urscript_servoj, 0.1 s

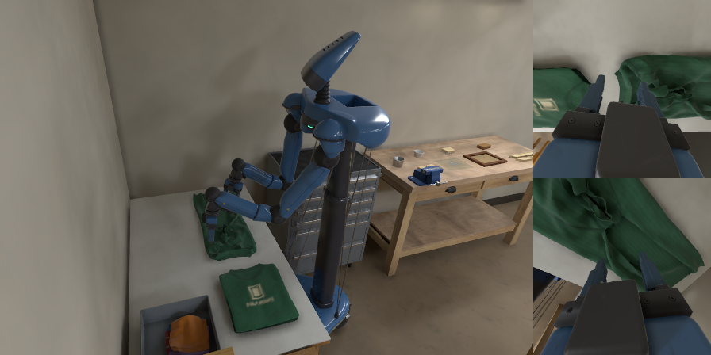R joints -6 -1 126 -3 -113 -49, 442 -190 166, 23 -2 -97, 78 -59 20, 60. L joints -15 26 88 -2 -111 5, 578 95 160, 8 2 -100, -15 -99 -3, 60. Torso joints 748. Base. Camera 685 1443 1206, -24 -85 -48, -97 25 3
servoj([-0.0981, -0.0096, 2.2012, -0.0473, -1.9654, -0.8563]) # right
rq_move(93) # right
servoj([-0.2536, 0.4582, 1.5443, -0.0393, -1.9324, 0.0826]) # left
rq_move(93) # left
set_torso([0.748])
set_base([0.000, 0.000, 0.0000])

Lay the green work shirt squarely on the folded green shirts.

servoj([-0.1952, 0.0101, 2.1620, -0.0502, -1.9743, -0.7056]) # right
servoj([-0.2386, 0.4712, 1.5058, -0.0339, -1.9121, 0.2103]) # left
set_base([0.000, 0.000, -0.0001])
